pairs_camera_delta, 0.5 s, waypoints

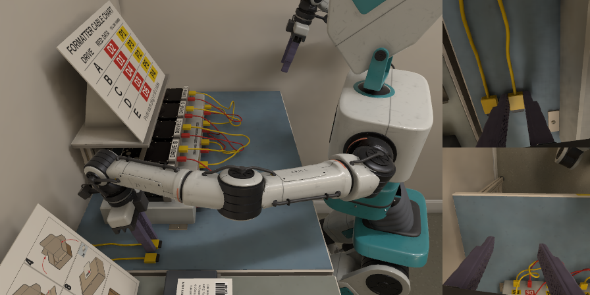R 242 -315 1276, -25 76 61, -14 59 -79, 70. L -181 242 864, 27 77 57, 0 -60 80, 23. Base. Camera 722, -1 -80 -60

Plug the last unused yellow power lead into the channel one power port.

R: position x=+0 y=+0 z=+0 rotation rx=+0.2 ry=+0.1 rz=-0.3 | L: position x=+51 y=-33 z=-21 rotation rx=-0.1 ry=-6.7 rz=-5.1 grip=-23
